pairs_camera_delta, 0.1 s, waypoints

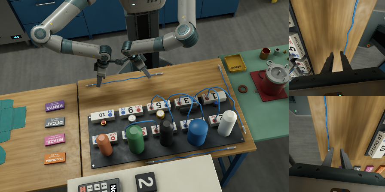R -280 -79 1797, -25 60 76, 4 79 -61, 28. L 22 -134 1816, 43 49 76, -39 -66 65, 28. Base. Camera 2326, -5 -54 -84

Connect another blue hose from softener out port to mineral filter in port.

R: position x=-9 y=-16 z=+21 rotation rx=+1.7 ry=-8.6 rz=+0.4 | L: position x=+8 y=-16 z=+19 rotation rx=+8.5 ry=+6.8 rz=+5.3 | base forward=+0 left=+0 turn_left=+0.0
